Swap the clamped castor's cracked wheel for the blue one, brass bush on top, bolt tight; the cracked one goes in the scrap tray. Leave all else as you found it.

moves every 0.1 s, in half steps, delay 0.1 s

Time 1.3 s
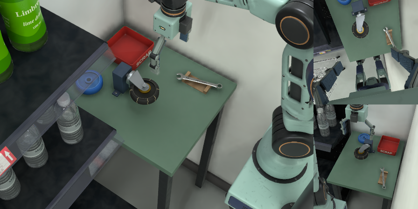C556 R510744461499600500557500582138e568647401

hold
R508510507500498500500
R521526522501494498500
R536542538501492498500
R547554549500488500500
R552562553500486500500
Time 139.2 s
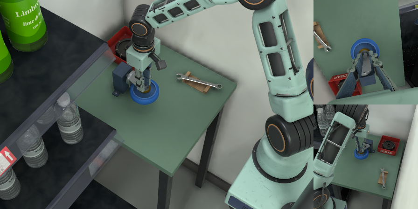C556 R491789470500600500444500417021e557667446

R500500500500500500500
R500500500500500500488
hold
hold
hold
R497500497500500500495
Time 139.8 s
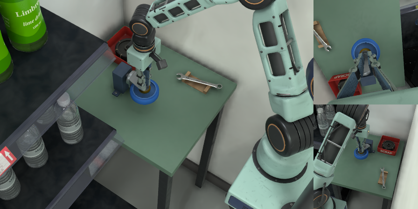C556 R492789471500600500444501417012e557667446

hold
R499500497499526502500
R499500497500570500500
R497500497500600500504
R497500497500610500500
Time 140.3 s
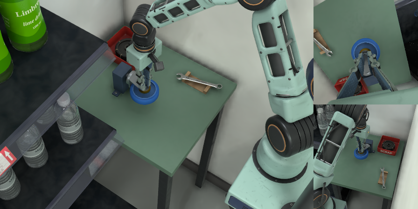C556 R492789471500600500419501441011e555666443

R497500497500610500500
R497500497500610500500
R497500497500612500500
R497500497500614500500
R497500497500612500500
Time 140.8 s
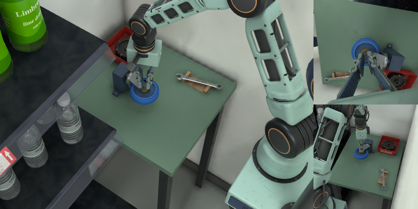C556 R492789471500600500408500540011e549664436

R495500496500612500500e474496468
R495500496500612500500
R495500496500612500500
R494500498500612500500
R494500498501610498500
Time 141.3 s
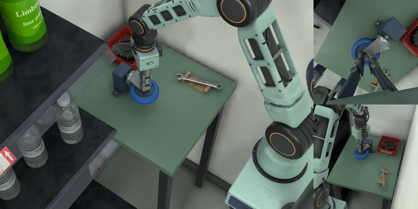C556 R492789471500600500489500599011e543663429

R494500498503612499500
R496500498502614501500
R496500498502612501500
R496500500502612501500
R496500500502612501500
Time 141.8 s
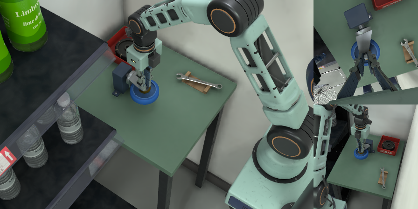C556 R492790470501600500580500560011e538664422

R497500501502614501500
R497500501502612501500
R497500501502610501500
R499500502503610499500
R499500502503610499500
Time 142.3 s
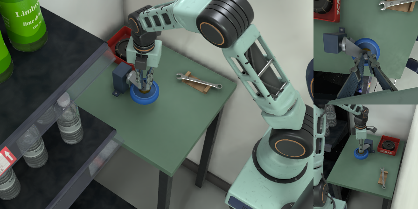C556 R491790470500600499591500459011e532665415

R500500500503610499500
R500500500503610499500
R500500500503610499500
R502500501502612501500
R502500501502612501500
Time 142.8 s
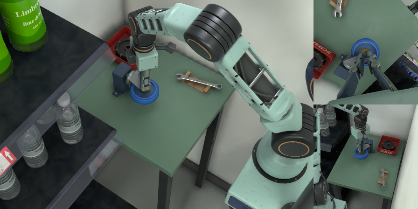C556 R491790471500600500511500401011e526669408

R503500499501612498500
R501500498501586498500
R501500498501540498500
hold
hold
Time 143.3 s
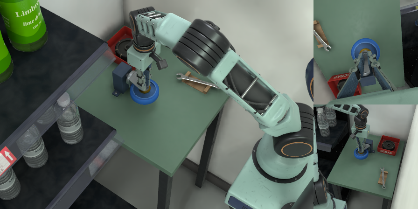C556 R491790471500600500443500418011e521672404

R501500498500500500510
R501500498500500500509
hold
hold
R502500501500492500500
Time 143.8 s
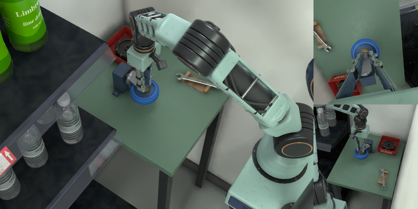C556 R491790470500600500443500418021e521672404

R500500500500454500500
R500500500500412500500e515488517
R499500502500392500500
R500500500498390499500
R500498500498390499500
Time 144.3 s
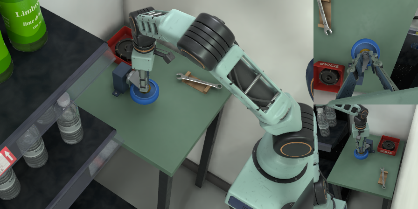C556 R491790470500600500505500400021e526668409

R500500500500388500500
R500500500500388500500
R500500500498390499500
R500500500497390501500
R500500500497388501500
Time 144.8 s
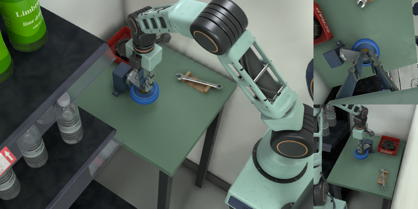C556 R491790471501600500589499455021e532665416

R500500500500388500500
R498500499500390500500
R498500499498392499500
R500500500497392501500
R500500500499388502500
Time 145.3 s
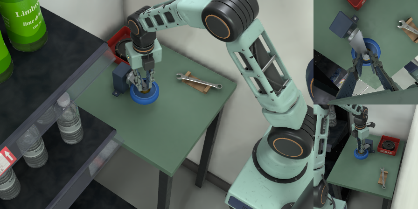C556 R491790471501600500584500555021e539663423

R500500500500390500500
R500500500500390500500
R500500500498390499500
R500500500498390499500
R500500500500398500500
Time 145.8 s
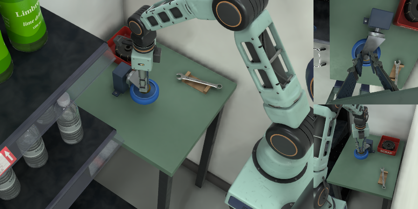C556 R491790471500600500495500600021e544663430

R500500500500436500500
R500500500500478500500
hold
hold
R500500500500500500488
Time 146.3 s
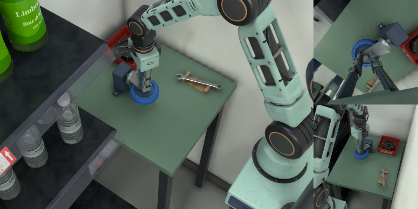C556 R491790471500600500457500590021e546663432

hold
hold
hold
hold
R500500500500500500495
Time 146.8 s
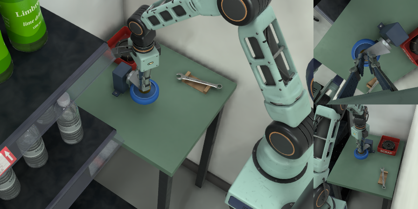C556 R491790471501600500456500590012e546663432

R500500500500508500500
R500500500500548500500
R500500500500588500504
R501500498500606500500
R501500498500604500500
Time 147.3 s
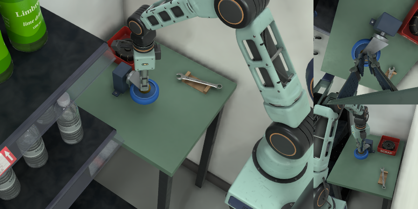C556 R491790471500600500511500599011e543663428

R501500498500578500500
R501500498500552500500
R502500496500540500500
R502500496500536500500
R502500496500536500500
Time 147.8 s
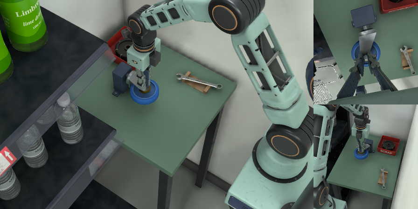C556 R491790471500600500560500580011e540663425

R502500496500542500500
R502500496501566498500
R500500496501594498500e477504471
R500500496500608500500
R500500500500486500500
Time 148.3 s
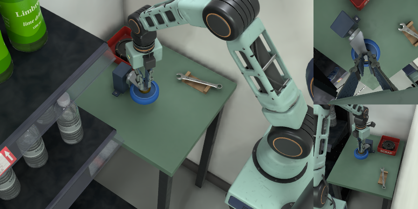C556 R491790471500600500597500523012e536664420

hold
hold
hold
hold
R500500500500498500515
